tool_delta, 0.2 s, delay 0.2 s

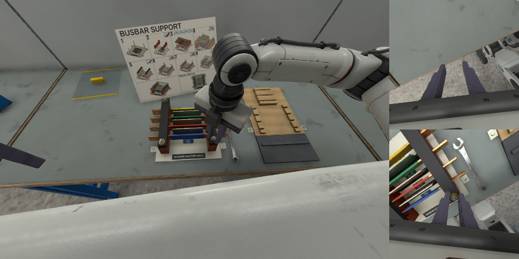R 64 386 211, 0 100 0, 79 0 -62, 20. L -420 328 115, 0 100 0, 97 0 -26, 41. Base. Camera 469, 0 85 53, 100 0 0

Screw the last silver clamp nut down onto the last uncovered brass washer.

R500500500500500411486 L500500500500500500500 B500500500
